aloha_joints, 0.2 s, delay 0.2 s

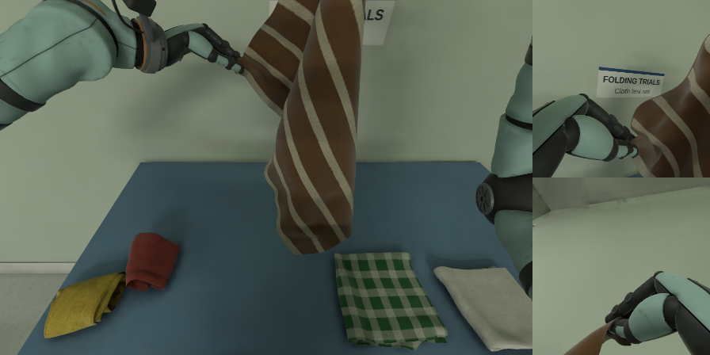R joints 89 34 6 93 94 -83 26, 547 -88 1384, 49 71 -51, 29 42 86, 0, tips 11 35 104, 18 39 104, 4 41 104. L joints 91 63 -48 99 95 -45 84, 596 46 1204, 6 -85 -52, -97 7 -24, 0, tips 13 -33 106, 18 -43 106, 4 -40 105. Torso joints 194. Base. Head 0 30. Camera 184 0 1321, 76 0 -65, 0 -100 0
[1.580, 1.092, -0.833, 1.721, 1.665, -0.785, 1.475, 0.00, 0.013, -0.033, 0.106, 0.018, -0.043, 0.106, 0.004, -0.040, 0.105, 1.562, 0.590, 0.113, 1.632, 1.636, -1.452, 0.452, 0.00, 0.011, 0.035, 0.104, 0.018, 0.039, 0.104, 0.004, 0.041, 0.104, 0.194, 0.000, 0.000, 0.000, 0.000, 0.522]

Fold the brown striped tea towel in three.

[1.677, 1.102, -0.828, 1.605, 1.753, -0.924, 1.250, 0.00, 0.018, -0.070, 0.086, 0.015, -0.018, 0.093, 0.004, -0.029, 0.098, 1.584, 0.588, 0.064, 1.612, 1.451, -1.467, 0.515, 0.00, 0.017, 0.066, 0.086, 0.015, 0.020, 0.093, 0.004, 0.030, 0.099, 0.194, 0.000, 0.000, 0.000, 0.000, 0.523]
